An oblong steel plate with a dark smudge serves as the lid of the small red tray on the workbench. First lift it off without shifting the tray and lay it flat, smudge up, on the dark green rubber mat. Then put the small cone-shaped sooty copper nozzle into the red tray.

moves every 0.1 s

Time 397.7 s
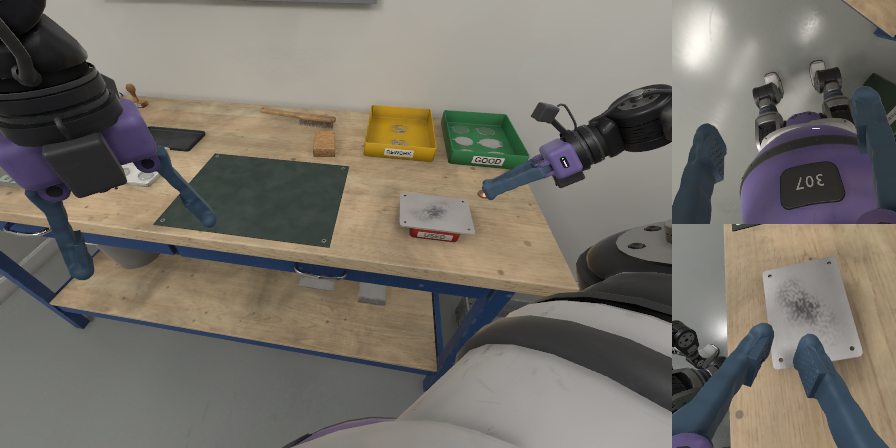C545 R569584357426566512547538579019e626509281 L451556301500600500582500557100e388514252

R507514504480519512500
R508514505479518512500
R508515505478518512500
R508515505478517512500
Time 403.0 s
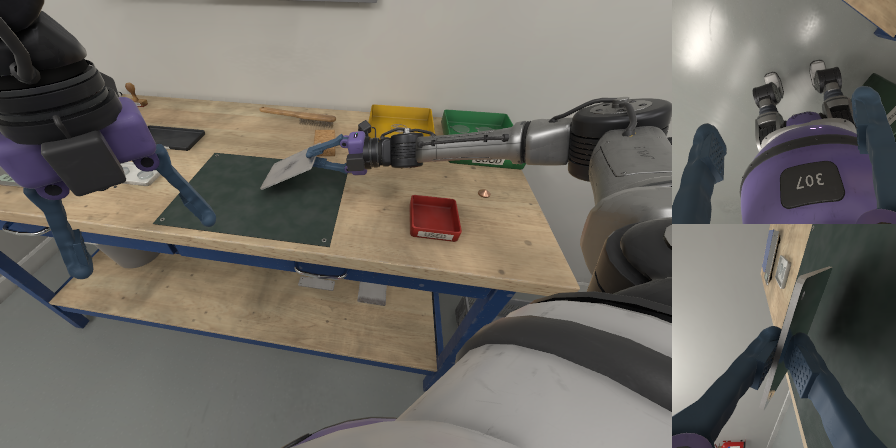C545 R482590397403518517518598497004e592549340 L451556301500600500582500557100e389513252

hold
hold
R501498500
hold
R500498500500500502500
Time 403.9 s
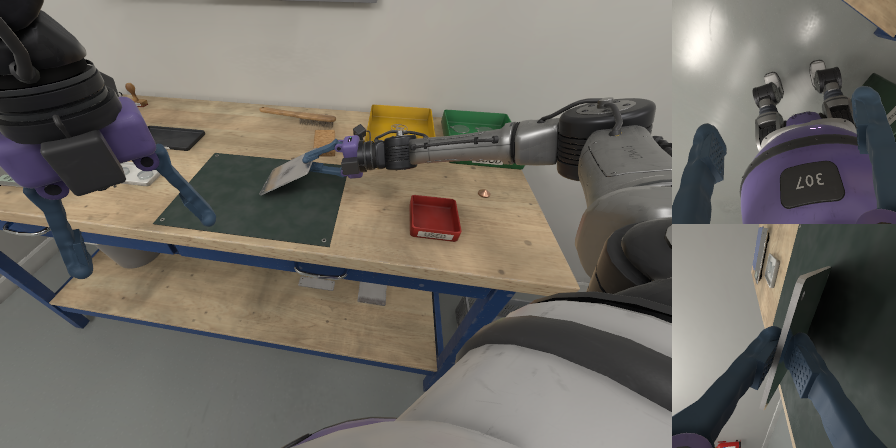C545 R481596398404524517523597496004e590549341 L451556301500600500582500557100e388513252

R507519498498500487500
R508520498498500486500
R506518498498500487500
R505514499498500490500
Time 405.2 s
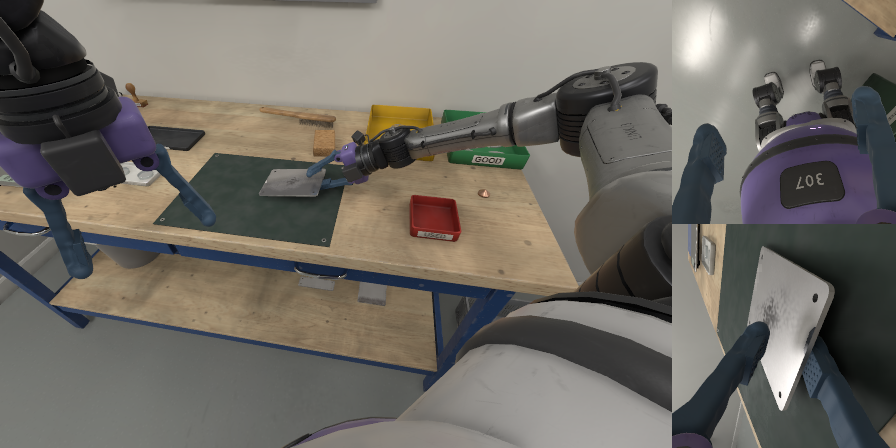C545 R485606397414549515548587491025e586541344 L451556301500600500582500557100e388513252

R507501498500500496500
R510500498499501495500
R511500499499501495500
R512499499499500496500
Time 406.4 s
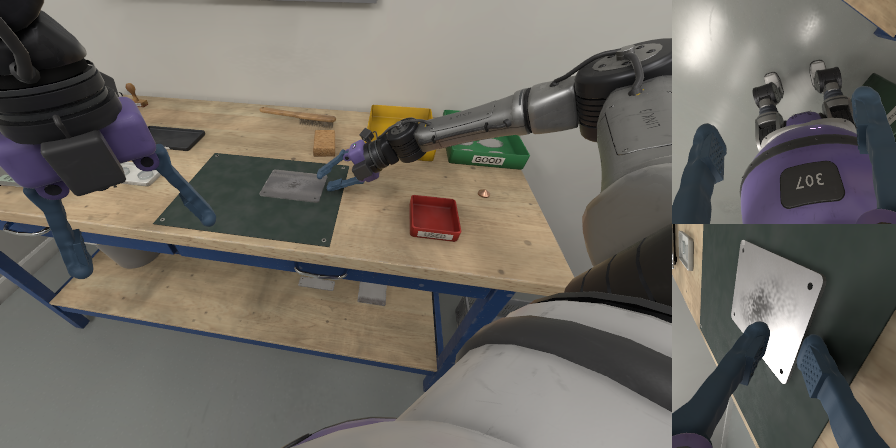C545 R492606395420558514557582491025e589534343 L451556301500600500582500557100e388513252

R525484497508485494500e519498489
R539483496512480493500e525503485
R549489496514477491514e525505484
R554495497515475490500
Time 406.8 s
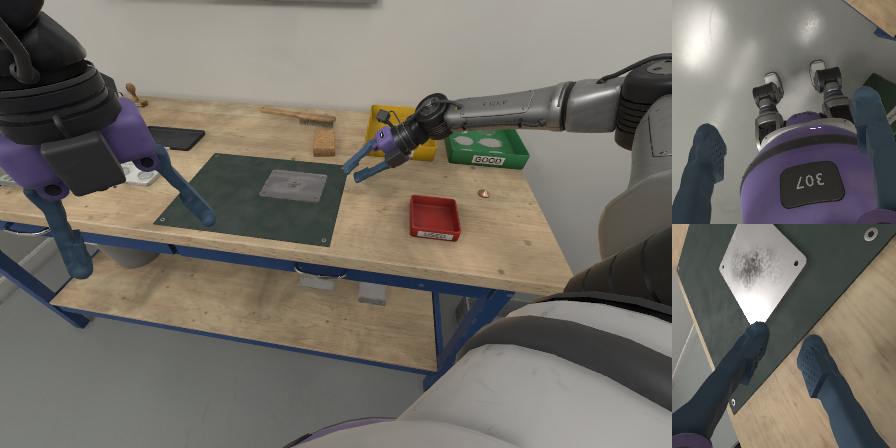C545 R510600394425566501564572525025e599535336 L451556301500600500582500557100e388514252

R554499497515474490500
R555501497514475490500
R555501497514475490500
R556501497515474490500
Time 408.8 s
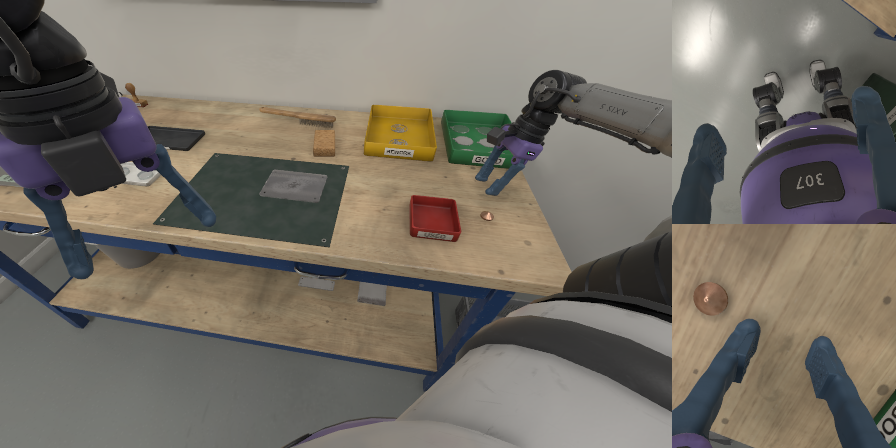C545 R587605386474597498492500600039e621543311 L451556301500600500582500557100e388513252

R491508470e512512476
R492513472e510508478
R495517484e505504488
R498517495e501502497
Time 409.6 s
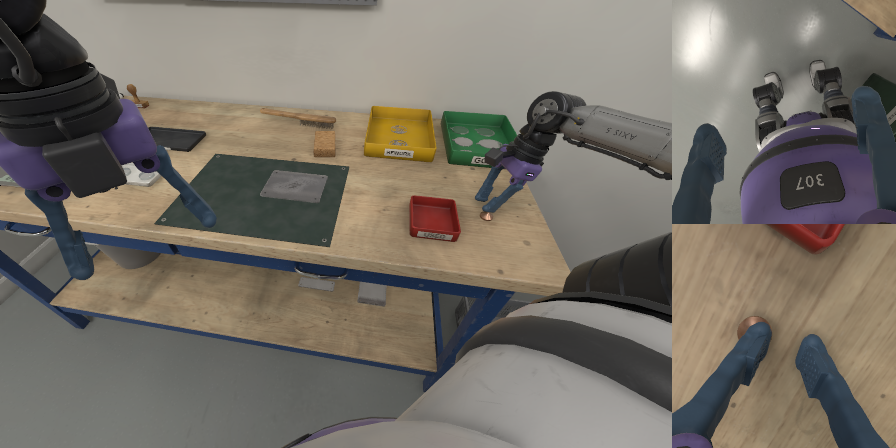C545 R584610378474597497491500600022e625547305 L451556301500600500582500557100e388514253

hold
hold
hold
hold
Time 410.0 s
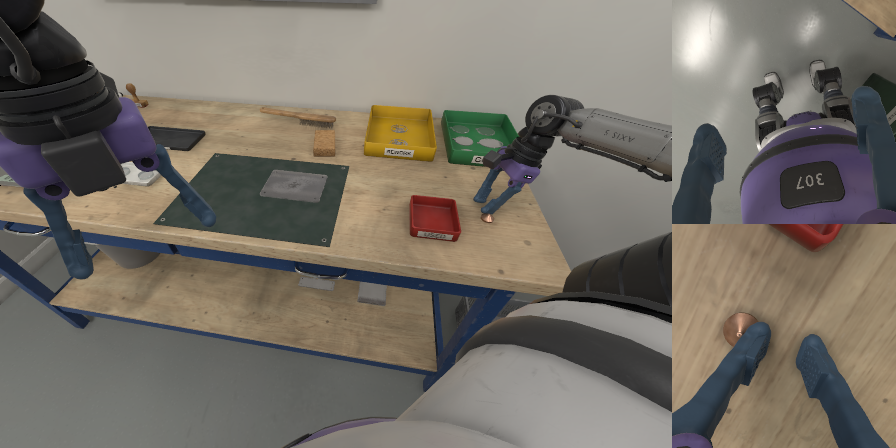C545 R584611377474597497491500600023e625547304 L451556301500600500582500557100e388514253

hold
hold
R500496499
R500487497500500500516
R498482491
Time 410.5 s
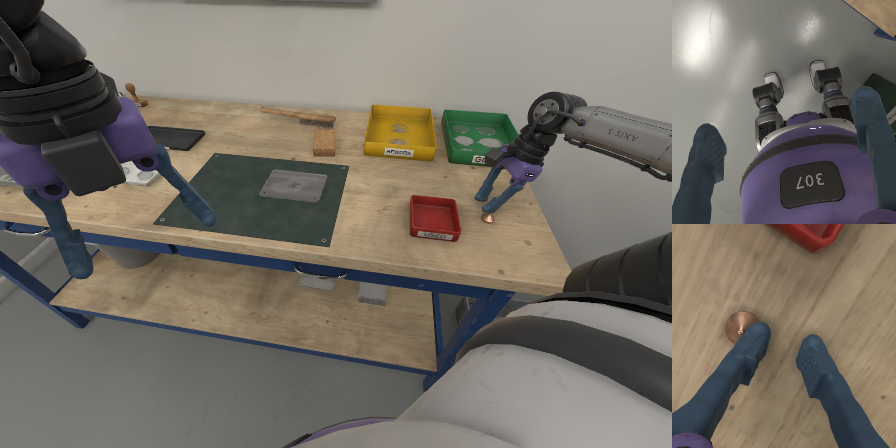C545 R584609376474597497491500600024e625547303 L451556301500600500582500557100e388513252

R495484484
R495491482
R496497485
R498500492
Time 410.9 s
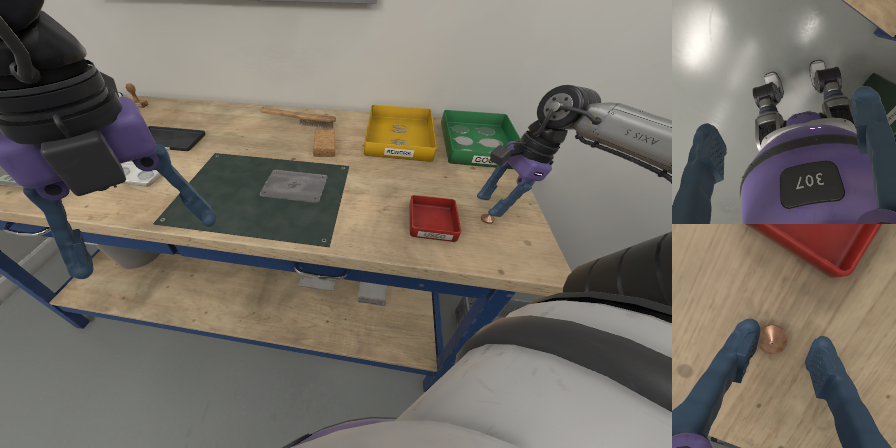C545 R582604369474597498491500600039e627548297 L451556301500600500582500557100e388513252

hold
R500500500
hold
R500502500
R500510499
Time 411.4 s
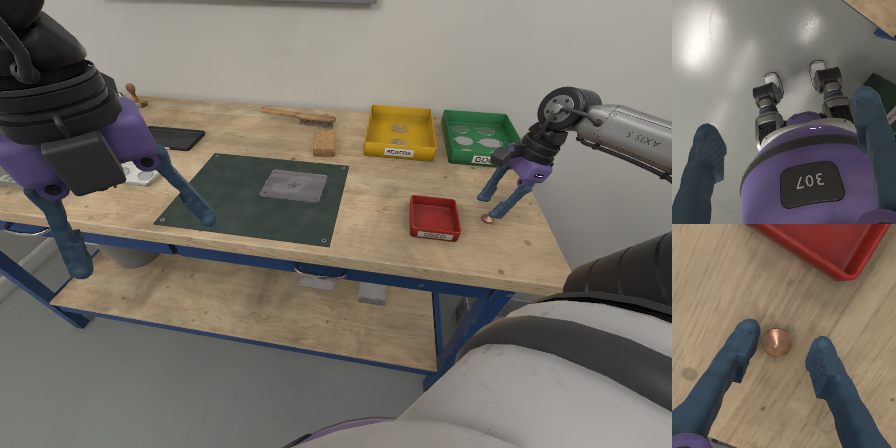C545 R582605369474597498491500600039e627548296 L451556301500600500582500557100e388513252

R500518499e500503499
R500519499
R500515499
R500508500
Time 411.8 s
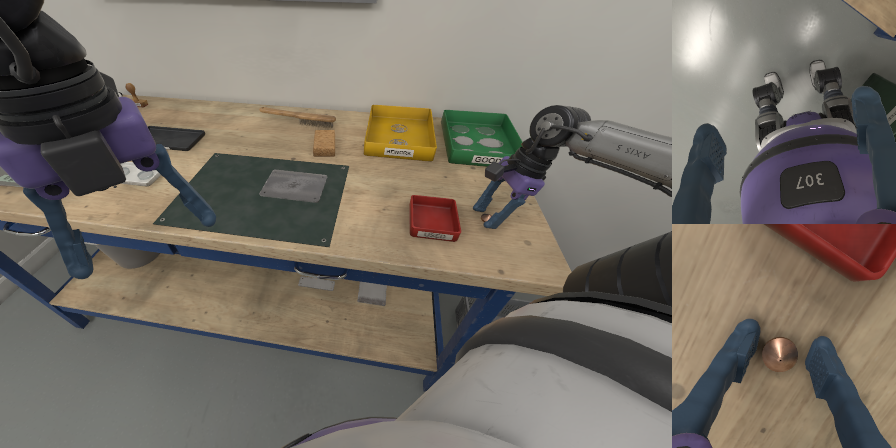C545 R582612368474597498491500600039e627549296 L451556301500600500582500557100e388514252

hold
R500503500500500500490
R500503500500500500490
R500503500500500500490
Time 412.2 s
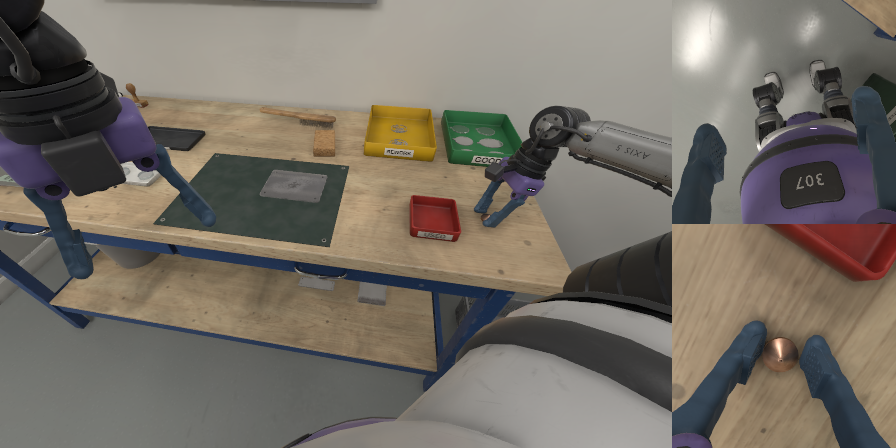C545 R582612368475597498491500600029e627549297 L451556301500600500582500557100e388514252

R500502500500501500493
hold
hold
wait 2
R496492500
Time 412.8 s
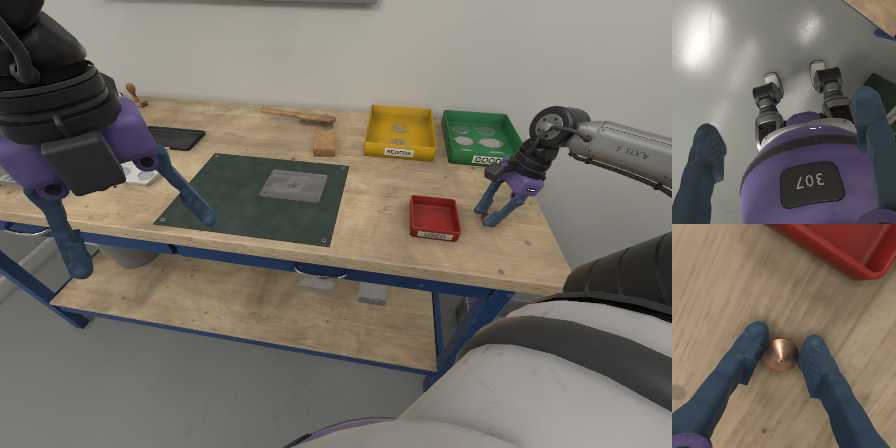C545 R582612368475597498492500600026e627549296 L451556301500600500582500557100e388513252

R491482500
R481473499
R471472498
R463480497e494496516
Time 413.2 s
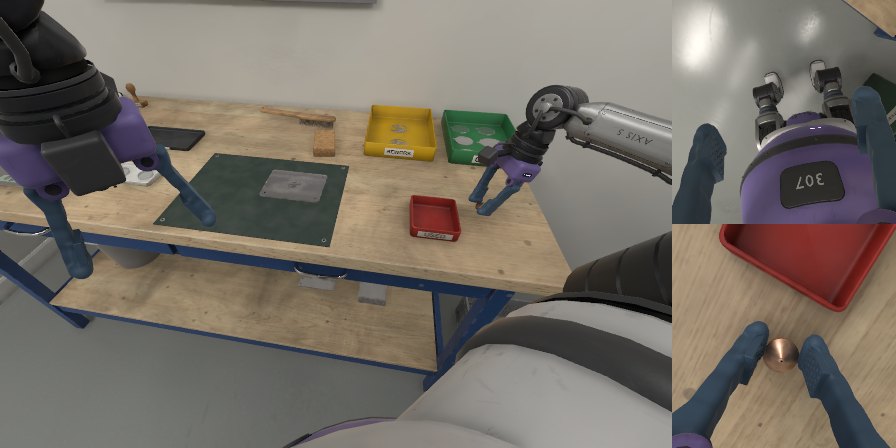C545 R574602368475597498492500600026e627547299 L451556301500600500582500557100e388513252

R458489497e493497518
R458498497
R461505497
R470507498
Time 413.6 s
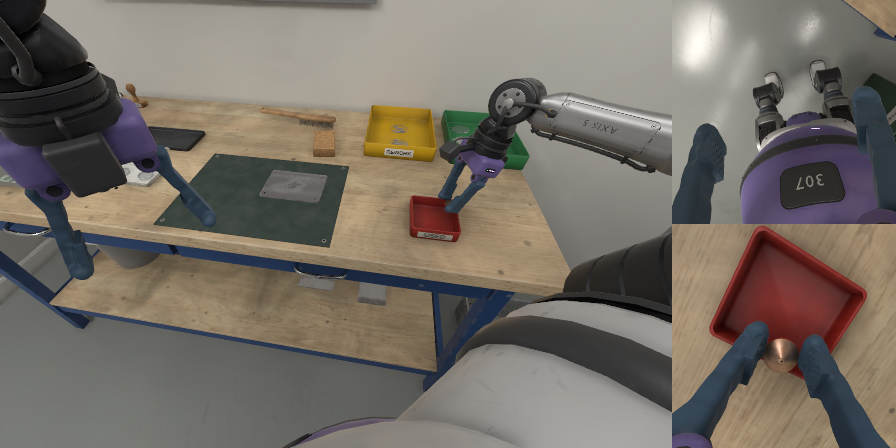C545 R556601366475597498492500600026e623545308 L451556301500600500582500557100e388514252

R480507499
R490504499
hold
R500500500
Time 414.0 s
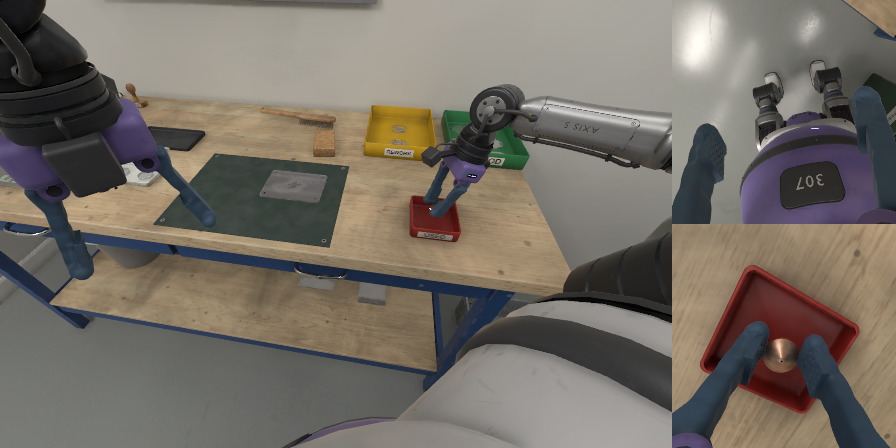C545 R550603366475597498492500600026e621543311 L451556301500600500582500557100e388514252

hold
R500502500
R500510500
R500518500
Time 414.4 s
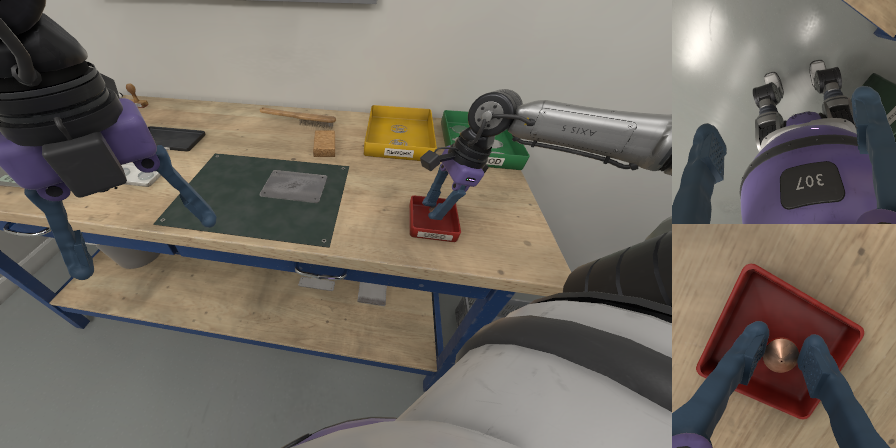C545 R550606366475597498492500600026e621543311 L451556301500600500582500557100e388514252

R500519500
R500515500500500500510
R501508500500500500509
hold
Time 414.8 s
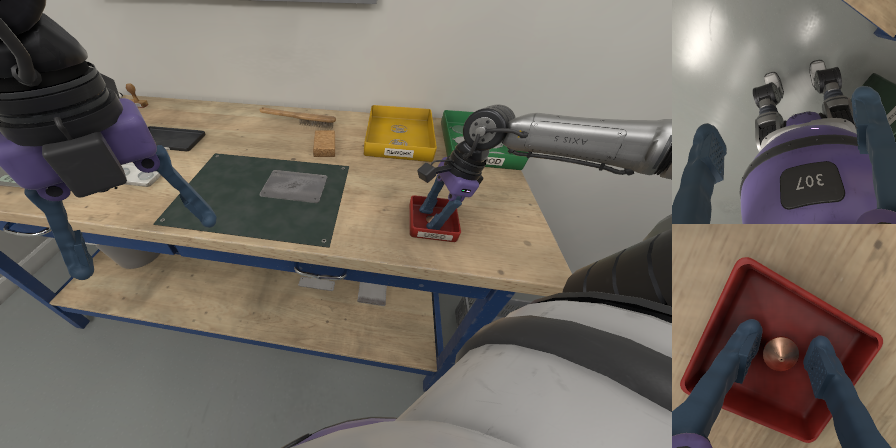C545 R550611366475597497492500600036e621542312 L451556301500600500582500557100e388514252

hold
hold
hold
R500489500
R500476499500500500516
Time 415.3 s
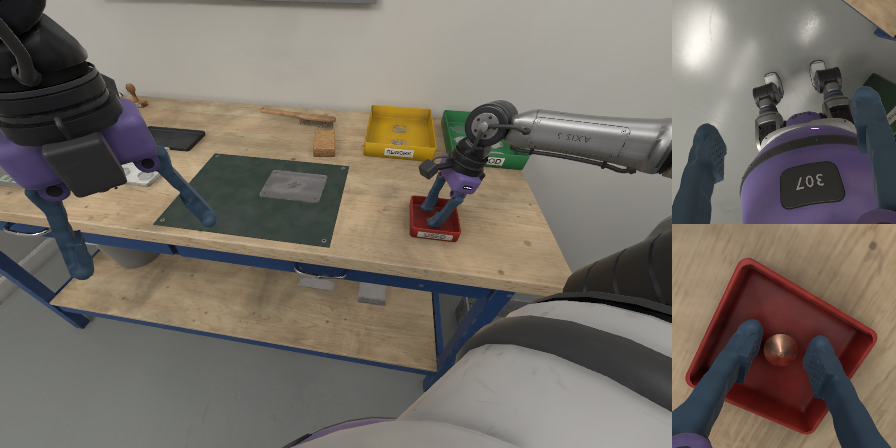C545 R550608366475597498492500600035e621543312 L451556301500600500582500557100e388514252

R499466495e504505493
R499460489500499500540e504507492
R500459483500500500531
R500463479500500500533
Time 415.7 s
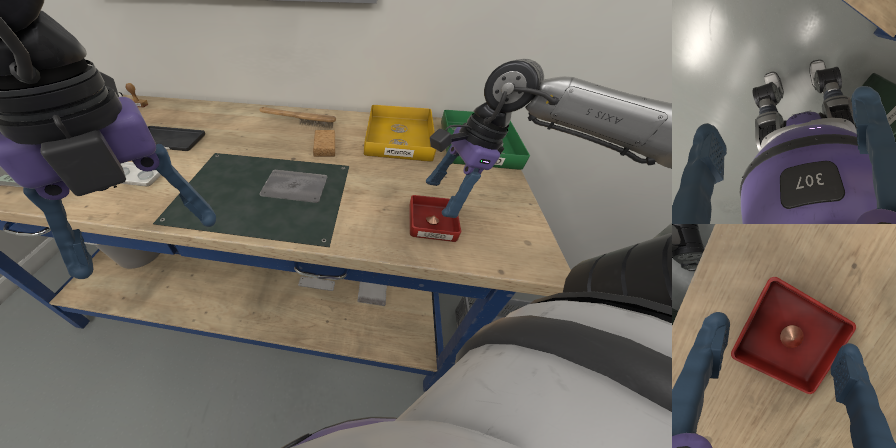C545 R550590360474597498492499600087e623545308 L451556301500600500582500557100e388513252

R499470480
R499478485
R500489492
R500497498
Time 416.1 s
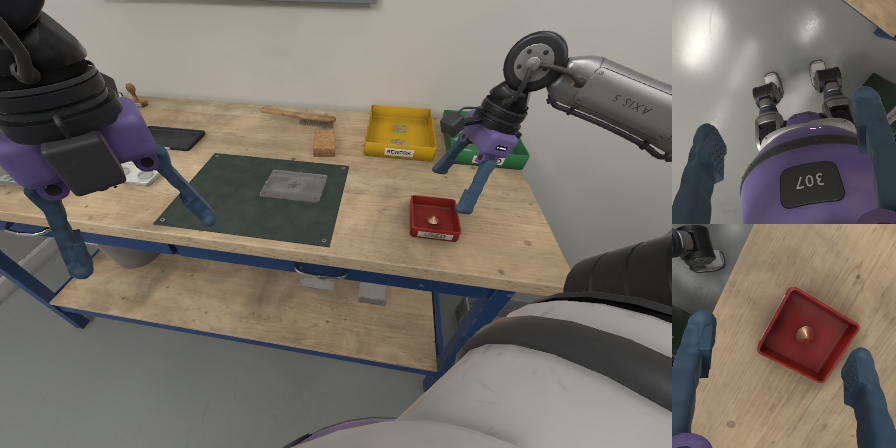C545 R550582355475597498491500600099e624546305 L451556301500600500582500557100e388513252

hold
hold
hold
hold
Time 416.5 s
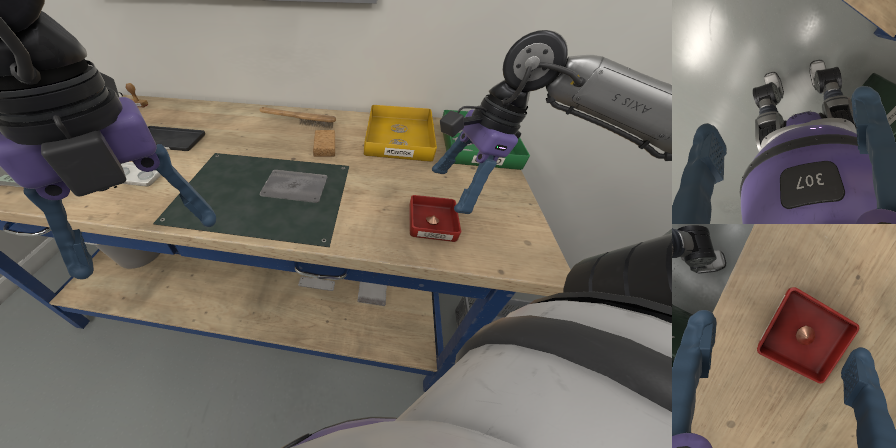C545 R550582355474597498491500600099e624546305 L451556301500600500582500557100e388514252

hold
hold
hold
hold
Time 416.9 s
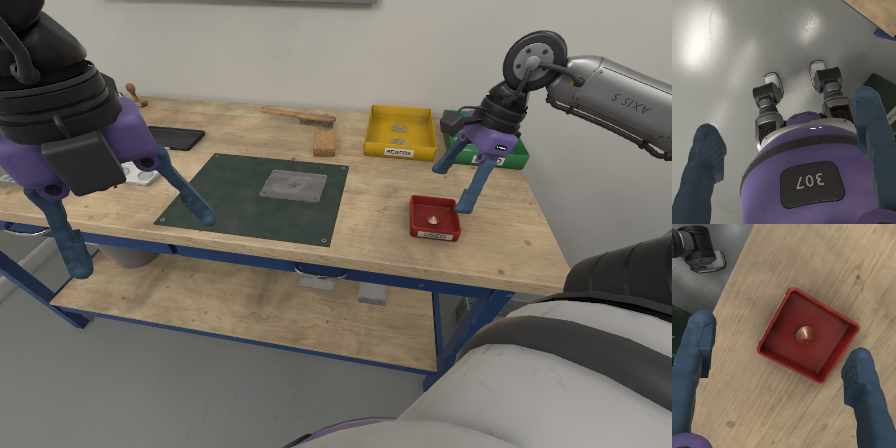C545 R550582355474597498491500600099e624546306 L451556301500600500582500557100e388514252

done
